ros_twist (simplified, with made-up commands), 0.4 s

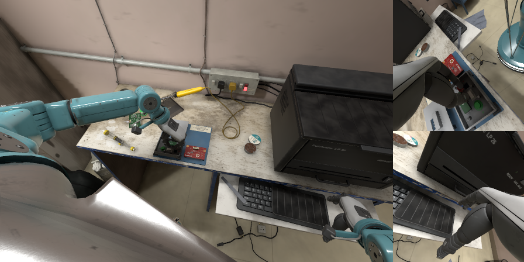R 412 -232 68, 0 0 -100, 100 0 0, 96, tips 15 -12 123, 21 106 124, 4 106 125. L 385 308 44, -8 22 -97, -33 91 24, 6, tips 15 -32 124, 15 -62 126, 7 -44 74. Base. Head 31 53. Camera 123 38 626, 51 31 -80, 52 -85 0

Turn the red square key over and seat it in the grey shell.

right_twist: {linear: {x: 0.000, y: 0.000, z: 0.000}, angular: {x: 0.00, y: 0.00, z: 0.00}}
right_gripper: {position: 0.096}
right_thumb: {thumb_x: 0.000, thumb_y: 0.000, thumb_z: 0.000}
right_index: {index_x: 0.000, index_y: 0.000, index_z: 0.000}
right_middle: {middle_x: 0.000, middle_y: 0.000, middle_z: 0.000}
left_twist: {linear: {x: 0.011, y: 0.003, z: 0.005}, angular: {x: 0.00, y: 0.00, z: 0.00}}
left_gripper: {position: 0.006}
left_thumb: {thumb_x: 0.000, thumb_y: 0.000, thumb_z: 0.000}
left_index: {index_x: 0.000, index_y: 0.000, index_z: 0.000}
left_middle: {middle_x: 0.000, middle_y: 0.000, middle_z: 0.000}
cmd_vel: {linear: {x: 0.000, y: 0.000}, angular: {z: 0.000}}
head: {pan: 0.00, tilt: 0.00}
